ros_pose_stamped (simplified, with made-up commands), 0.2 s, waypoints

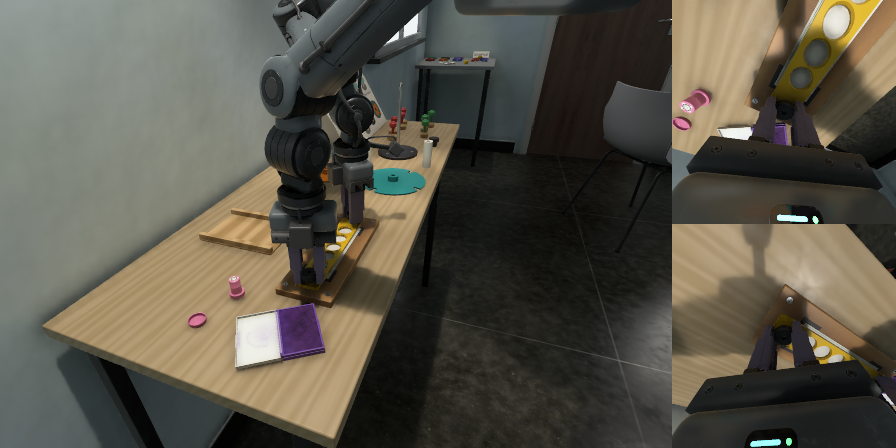R 356 -59 36, 0 0 -100, 9 100 0, 24. L 514 80 36, 0 0 -100, -87 50 0, 25. Base. Camera 677 531 408, -37 -78 -51, -89 45 -4
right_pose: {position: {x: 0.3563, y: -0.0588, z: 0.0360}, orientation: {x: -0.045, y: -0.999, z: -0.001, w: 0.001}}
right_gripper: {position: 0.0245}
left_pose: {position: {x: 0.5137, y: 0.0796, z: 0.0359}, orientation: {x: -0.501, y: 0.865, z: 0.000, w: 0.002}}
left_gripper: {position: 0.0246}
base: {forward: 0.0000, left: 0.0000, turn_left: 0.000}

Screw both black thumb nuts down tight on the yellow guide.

right_pose: {position: {x: 0.3571, y: -0.0600, z: 0.0350}, orientation: {x: -0.049, y: -0.999, z: -0.001, w: 0.000}}
right_gripper: {position: 0.0385}
left_pose: {position: {x: 0.5126, y: 0.0788, z: 0.0359}, orientation: {x: -0.499, y: 0.867, z: 0.000, w: 0.001}}
left_gripper: {position: 0.0376}
base: {forward: -0.0001, left: 0.0001, turn_left: 0.000}
